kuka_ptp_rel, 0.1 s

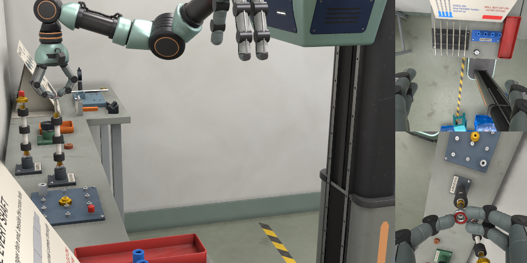R joints 31 36 74 32 -108 -29, 530 -496 1095, 0 0 -100, 94 33 0, 13, tips 0 -17 130, 12 13 131, -12 13 131. L joints 13 121 139 -59 77 -48, 314 326 1339, 0 0 -100, 0 -100 0, 126, tips 0 75 145, 12 -74 147, -12 -74 147. Torso joints 916. Base. Camera 574 1058 1436, -26 -92 -28, -96 27 0

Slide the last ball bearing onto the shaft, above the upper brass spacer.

R: PTP_REL {A1 -0.47, A2 0.23, A3 0.36, A4 0.35, A5 0.15, A6 0.18}
R: GRIP(0.0)
L: PTP_REL {A1 0.16, A2 -0.22, A3 0.08, A4 -0.09, A5 0.21, A6 0.14}
